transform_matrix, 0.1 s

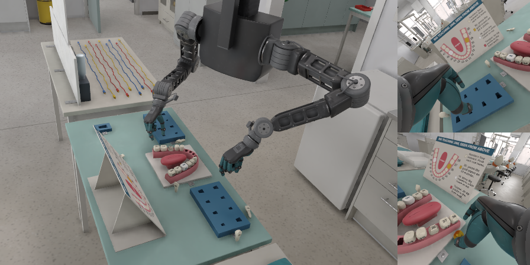R 326 -173 92, 5 36 -93, 99 -13 0, 34, tips 15 13 124, 15 80 126, 6 43 74, -10 41 66. L 413 272 172, 0 0 -100, -87 49 0, 28, tips 15 -17 124, 15 -77 125, 6 -43 74, -10 -40 66. Base. Camera 1443 750 1082, -71 -44 -55, -58 81 9
right matrix: 0.118 0.992 0.048 0.326 0.926 -0.127 0.356 -0.173 0.359 0.002 -0.933 0.092; gripper: 0.034; thumb: 0.015 0.013 0.124; index: 0.015 0.080 0.126; middle: 0.006 0.043 0.074; ring: -0.010 0.041 0.066
left matrix: -0.490 -0.872 0.004 0.413 -0.872 0.490 0.004 0.272 -0.006 -0.001 -1.000 0.172; gripper: 0.028; thumb: 0.015 -0.017 0.124; index: 0.015 -0.077 0.125; middle: 0.006 -0.043 0.074; ring: -0.010 -0.040 0.066
base: 0.000 0.000 0.000

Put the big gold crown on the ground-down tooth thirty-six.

right matrix: 0.305 0.941 0.145 0.318 0.856 -0.337 0.391 -0.198 0.417 0.005 -0.909 0.087; gripper: 0.033; thumb: 0.015 0.014 0.124; middle: 0.006 0.043 0.073
left matrix: -0.489 -0.872 0.004 0.414 -0.872 0.489 0.006 0.273 -0.007 -0.001 -1.000 0.172
